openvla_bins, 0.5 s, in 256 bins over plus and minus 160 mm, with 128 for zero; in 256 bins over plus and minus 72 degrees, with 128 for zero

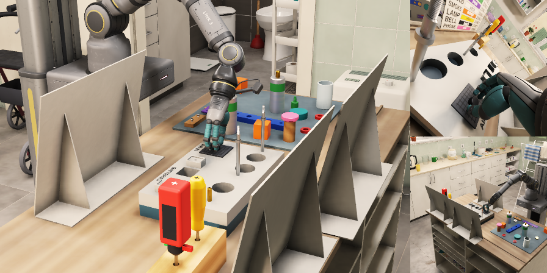R 30 17 1518, 0 92 39, -44 35 -83, 24, tips 13 21 104, 18 57 106, 3 58 105. Base. Camera 689, -1 -92 -39

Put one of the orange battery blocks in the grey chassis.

141 99 138 128 123 126 163 128 117 129 128 139 128 128 139 128 128 128 128
